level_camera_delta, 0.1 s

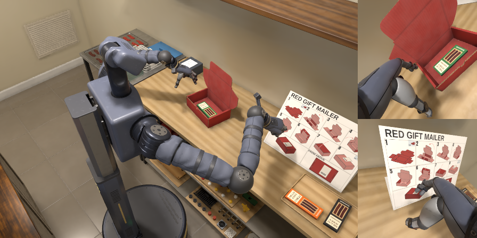R 385 1010 935, 1 94 34, 100 1 -4, 68, tips 15 5 124, 24 88 125, 6 88 125, -10 40 66, -22 39 59. L -8 1022 1327, 0 100 0, -95 0 -30, 96, tips 15 12 123, 23 -104 125, 6 -107 125, -10 -40 66, -22 -39 60. Base. Camera 1975, -3 70 71, 100 5 0

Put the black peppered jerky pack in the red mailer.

R527510454499511499501t500500500i500500500r500501499l500500499 L500500500t500500501i500498500m500500501r500500500l500500500 B500500500
